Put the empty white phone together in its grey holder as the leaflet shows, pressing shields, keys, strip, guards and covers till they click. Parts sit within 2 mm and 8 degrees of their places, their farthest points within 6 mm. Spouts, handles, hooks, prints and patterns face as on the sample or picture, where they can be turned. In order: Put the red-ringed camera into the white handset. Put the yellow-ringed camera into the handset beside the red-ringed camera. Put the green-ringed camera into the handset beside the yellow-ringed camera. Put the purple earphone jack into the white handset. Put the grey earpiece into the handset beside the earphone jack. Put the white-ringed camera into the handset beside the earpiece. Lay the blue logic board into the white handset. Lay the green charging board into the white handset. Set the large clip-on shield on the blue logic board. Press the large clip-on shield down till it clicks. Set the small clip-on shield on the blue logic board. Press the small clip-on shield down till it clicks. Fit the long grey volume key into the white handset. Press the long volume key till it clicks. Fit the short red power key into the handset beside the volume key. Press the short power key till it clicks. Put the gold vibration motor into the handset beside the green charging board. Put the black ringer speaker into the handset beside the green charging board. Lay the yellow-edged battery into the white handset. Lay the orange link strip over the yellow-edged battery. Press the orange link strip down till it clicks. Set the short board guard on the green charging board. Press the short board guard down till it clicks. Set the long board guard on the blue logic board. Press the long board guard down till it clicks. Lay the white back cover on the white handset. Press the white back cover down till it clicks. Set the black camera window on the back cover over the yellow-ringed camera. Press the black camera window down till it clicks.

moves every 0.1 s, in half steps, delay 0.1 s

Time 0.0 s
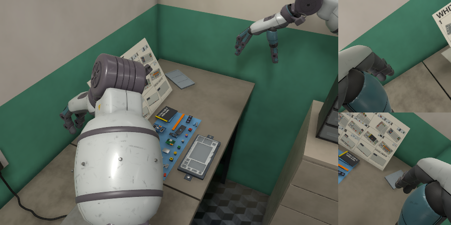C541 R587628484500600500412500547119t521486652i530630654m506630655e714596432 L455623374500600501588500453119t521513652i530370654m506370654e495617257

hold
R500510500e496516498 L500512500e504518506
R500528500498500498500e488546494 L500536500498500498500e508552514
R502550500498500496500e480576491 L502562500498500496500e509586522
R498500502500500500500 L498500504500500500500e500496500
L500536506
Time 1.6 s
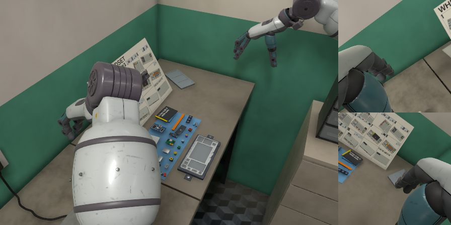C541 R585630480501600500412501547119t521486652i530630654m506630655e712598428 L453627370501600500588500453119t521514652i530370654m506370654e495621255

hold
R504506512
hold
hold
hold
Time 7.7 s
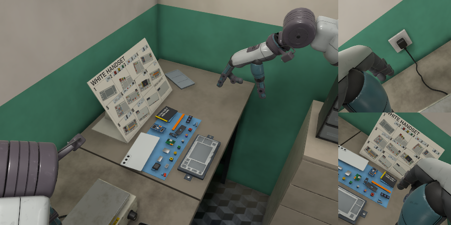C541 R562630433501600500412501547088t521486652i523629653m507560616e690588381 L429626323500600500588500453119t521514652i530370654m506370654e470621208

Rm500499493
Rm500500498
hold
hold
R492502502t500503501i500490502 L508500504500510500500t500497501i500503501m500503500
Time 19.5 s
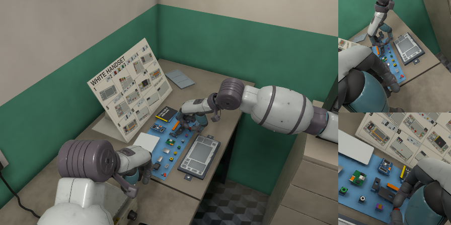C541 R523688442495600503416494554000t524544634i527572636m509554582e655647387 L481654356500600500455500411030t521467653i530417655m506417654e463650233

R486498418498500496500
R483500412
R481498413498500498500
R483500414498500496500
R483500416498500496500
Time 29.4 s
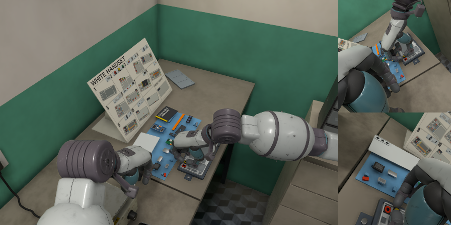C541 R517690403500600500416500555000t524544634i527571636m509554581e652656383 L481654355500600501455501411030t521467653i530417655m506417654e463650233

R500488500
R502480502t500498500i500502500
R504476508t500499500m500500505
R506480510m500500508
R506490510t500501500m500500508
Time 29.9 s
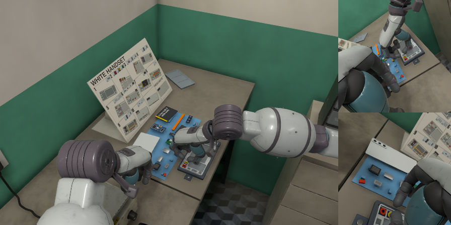C541 R518686404500600501416500555000t524543634i527573636m509554584e653654384 L481654355500600501455501411030t521467653i530417655m506417654e463650233

R506498508m500500506
Rm500500504
hold
hold
R498494502t500499500i499501500
R496488510
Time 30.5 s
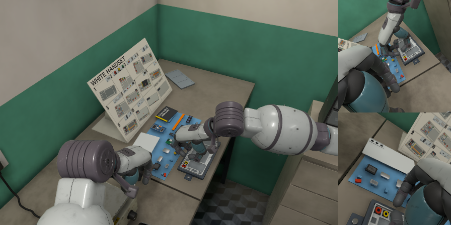C541 R518686405500600500416500555000t524543634i527573636m509554592e653653384 L481654355500600501455501411030t521467653i530417655m506417654e463650233

R493486528502500502500m500500501
R489492544502500504500
R484496559502500506500
R482500565504500506500
R486508556504500506500
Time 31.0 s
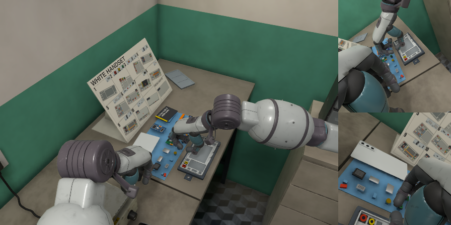C541 R516683414498600502416497555001t524542634i527574636m509554593e651651386 L481654355500600501455501411030t521467653i530417655m506417654e463650233

R489514542
R495514522502500504500
R498510508
R500508500
hold
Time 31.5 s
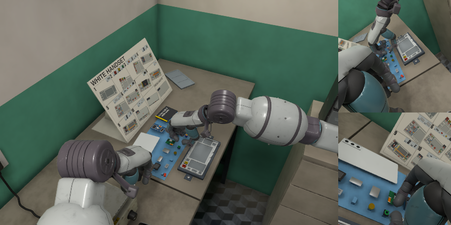C541 R513686423495600503416494554001t524542634i527574636m509554593e650653386 L481654355500600500455501411030t521467653i530417655m506417654e463650233

hold
hold
R498504496
R496510494
R494512492
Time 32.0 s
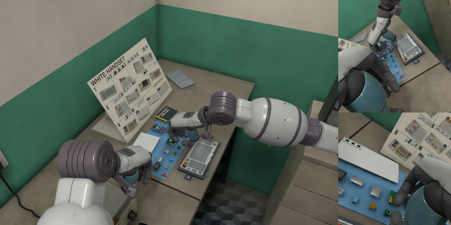C541 R513687423494600504416493554001t524542634i527574636m509554593e650653386 L481654355500600500455501411030t521467653i530417655m506417654e463650233

R494512494
R494512494
R496512494
R498510496
R500508498
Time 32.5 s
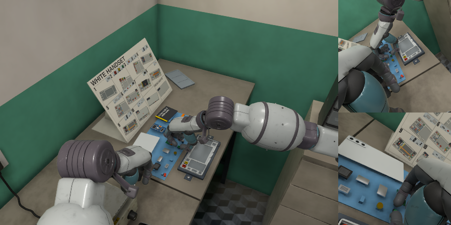C541 R512690421495600504416493555001t524542634i527574636m509554593e648655385 L481654355500600500455501411030t521467653i530417655m506417654e463650233

R500506500
hold
hold
Rt500503499i500498499
Rt500506500i501494500
hold
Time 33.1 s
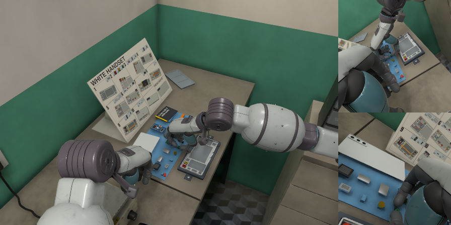C541 R512691421495600504416493554000t524544633i527573635m509554593e648656384 L481654355500600501455501411030t521467653i530417655m506417654e463650233

Rt500504500i500495500
Rt500501498i500498498m500500499
Rt501503497i501496497m500500497
Rm500499496
Rt501505498i501496498m500500496
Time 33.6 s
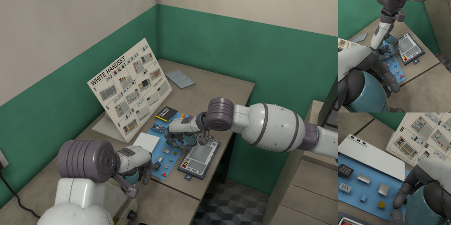C541 R512691421495600504416493554000t524545634i527570636m509554591e648656384 L481654355500600500455501411030t521467653i530417655m506417654e463650233

Rm500500496
Rm500500496
hold
R500498500m500500496
R500490500
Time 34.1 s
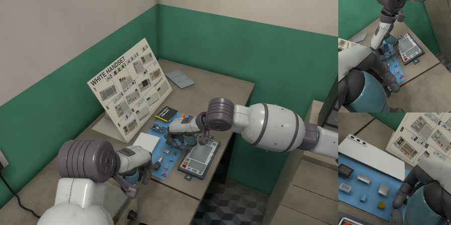C541 R512691421495600504416493554000t524545634i527570636m509554585e648656384 L481654355500600501455501411030t521467653i530417655m506417654e463650233

R502482498
R508476484500500498500m500501498
R515476468498500496500
R523484453496500494500
R526496445496500494500
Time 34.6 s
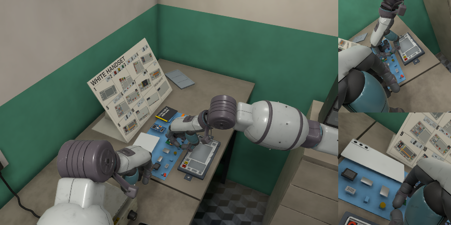C541 R514686417496600503416495555000t524545634i527570636m509555581e650654385 L481654355500600500455501411030t521467653i530417655m506417654e463650233

R524506449496500494500
R519512459496502494500
R509514478
R504512492
R500506500
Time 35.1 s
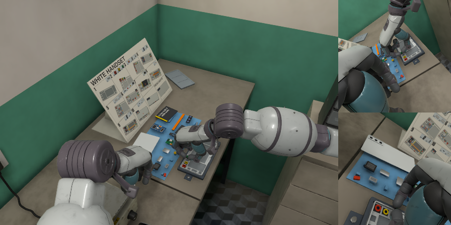C541 R519688406500600501417500555000t524545634i527570636m509555581e654654383 L481654355500600501455501411030t521467653i530417655m506417654e463650233

hold
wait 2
R502502502
R504504506
R504506508
R502508506
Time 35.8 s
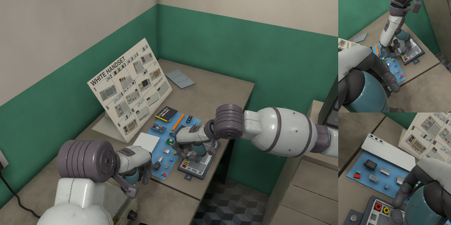C541 R519689407500600500417500555000t524545634i527570636m509555581e654654383 L481654355500600501455501411030t521467653i530417655m506417654e463650233

R502508502
hold
R500502500
hold
hold
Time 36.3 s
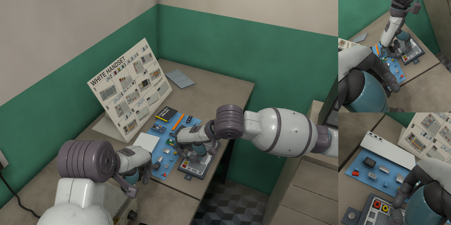C541 R520690408500600500417500555000t524545634i527570636m509555581e655654383 L481654355500600501455501411030t521467653i530417655m506417654e463650233

Rt500503499i500497499
Rt500501500i500499500
Rt500499500i500501500
hold
Rt500498500i500502500
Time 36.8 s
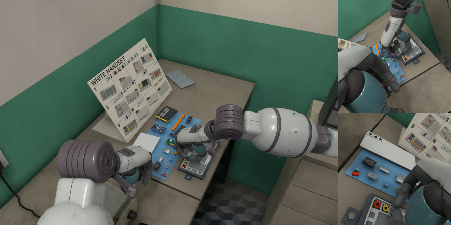C541 R520690408500600500417500555000t524545634i527570636m509555581e655654383 L481654355500600501455501411030t521467653i530417655m506417654e463650233

Ri500502500
R500498500t500499500
R500490500i499502501
R502480502m500500501
R504474506i500501500m500499506
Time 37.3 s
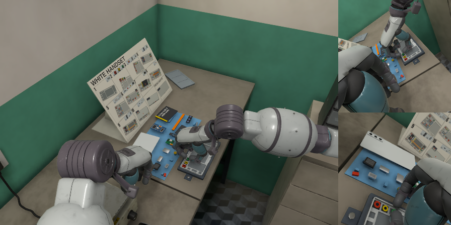C541 R520690408500600500417500555000t524543634i527573636m509555581e655654383 L481654355500600500455501411030t521467653i530417655m506417654e463650233

R506478510i500500499m500500507
R506488512t500501499m500500508
R506498510m500500506
Rm500500503
Rm500500502
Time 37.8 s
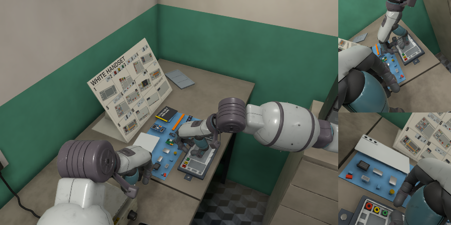C541 R521685410500600500417500555000t524544633i527573635m509554591e656651384 L481654355500600501455501411030t521467653i530417655m506417654e463650233

hold
hold
R496496502508500498500t501498500i500502500
R494494504518500495500
R494500502526500493500t500498500
R494510498532500493500
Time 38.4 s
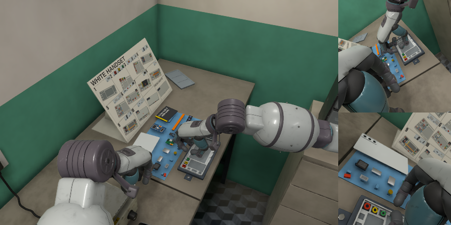C541 R521685411502600506417498555001t524543633i527574635m509554593e655651385 L481654355500600500455500411030t521467653i530417655m506417654e463650233

R496516496534500491500
R498518496534500491500
R498516496528500493500
R498512496522500495500
R498506498514500498500
